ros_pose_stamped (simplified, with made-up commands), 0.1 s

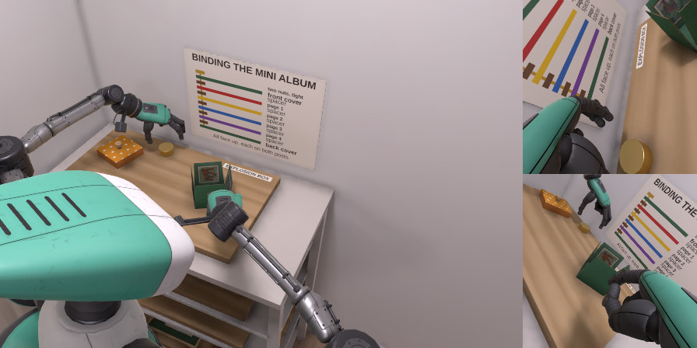R 425 178 123, 13 21 -97, 52 82 25, 0, tips 32 78 94, 29 110 122, 6 40 64, -10 38 59, -22 38 54. L 526 590 87, 22 12 -97, -86 49 -13, 81, tips 15 1 125, 24 -95 126, 7 -94 125, -10 -40 66, -22 -39 60. Base. Camera 15 -431 925, 50 56 -66, 76 -65 2
right_pose: {position: {x: 0.4252, y: 0.1785, z: 0.1227}, orientation: {x: 0.278, y: 0.952, z: 0.122, w: 0.034}}
right_gripper: {position: 0.0000}
right_thumb: {thumb_x: 0.0324, thumb_y: 0.0781, thumb_z: 0.0943}
right_index: {index_x: 0.0287, index_y: 0.1096, index_z: 0.1219}
right_middle: {middle_x: 0.0057, middle_y: 0.0404, middle_z: 0.0641}
right_ring: {ring_x: -0.0101, ring_y: 0.0375, ring_z: 0.0585}
right_little: {little_x: -0.0223, little_y: 0.0377, little_z: 0.0544}
left_pose: {position: {x: 0.5259, y: 0.5904, z: 0.0865}, orientation: {x: -0.503, y: 0.855, z: -0.004, w: 0.127}}
left_gripper: {position: 0.0807}
left_thumb: {thumb_x: 0.0152, thumb_y: 0.0012, thumb_z: 0.1248}
left_index: {index_x: 0.0237, index_y: -0.0946, index_z: 0.1256}
left_middle: {middle_x: 0.0065, middle_y: -0.0944, middle_z: 0.1255}
left_ring: {ring_x: -0.0096, ring_y: -0.0398, ring_z: 0.0662}
left_little: {little_x: -0.0215, little_y: -0.0390, little_z: 0.0595}
base: {forward: 0.0000, left: 0.0000, turn_left: 0.000}

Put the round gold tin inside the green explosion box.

right_pose: {position: {x: 0.4256, y: 0.1783, z: 0.1224}, orientation: {x: 0.278, y: 0.952, z: 0.122, w: 0.034}}
right_thumb: {thumb_x: 0.0323, thumb_y: 0.0782, thumb_z: 0.0941}
right_middle: {middle_x: 0.0057, middle_y: 0.0404, middle_z: 0.0640}
right_ring: {ring_x: -0.0101, ring_y: 0.0376, ring_z: 0.0585}
right_little: {little_x: -0.0221, little_y: 0.0377, little_z: 0.0543}
left_pose: {position: {x: 0.5245, y: 0.5923, z: 0.0860}, orientation: {x: -0.503, y: 0.855, z: -0.003, w: 0.128}}
left_gripper: {position: 0.0810}
left_thumb: {thumb_x: 0.0153, thumb_y: 0.0014, thumb_z: 0.1248}
left_middle: {middle_x: 0.0061, middle_y: -0.0949, middle_z: 0.1255}
left_ring: {ring_x: -0.0097, ring_y: -0.0397, ring_z: 0.0658}
left_little: {little_x: -0.0212, little_y: -0.0391, little_z: 0.0588}
base: {forward: 0.0000, left: -0.0001, turn_left: 0.000}
